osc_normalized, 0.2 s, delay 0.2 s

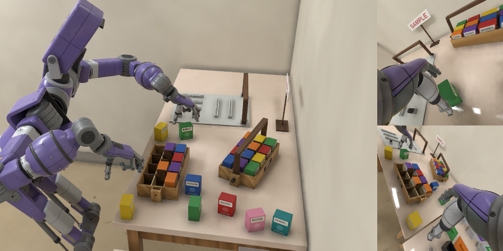R 344 -356 222, -1 0 -100, 92 39 0, 92, tips 16 -6 124, 24 100 125, 7 101 126, -10 40 66. L 565 178 95, 1 0 -100, -97 -25 -1, 92, tips 15 7 125, 23 -100 126, 6 -100 126, -10 -40 66. Base. Camera 521 -1425 1064, 3 85 -53, 100 -4 0

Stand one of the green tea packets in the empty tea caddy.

[0.000, 0.000, 0.000, 0.000, 0.000, 0.000, -0.92, 0.000, 0.000, 0.000, 0.000, 0.000, 0.000, 0.000, 0.000, 0.000, 0.000, 0.000, 0.000, 0.000, -0.003, -0.076, 0.000, -0.006, 0.008, -0.43, 0.000, -0.027, 0.000, -0.001, 0.027, -0.005, 0.000, 0.039, -0.006, 0.000, 0.000, 0.000, 0.000, 0.000, 0.000]
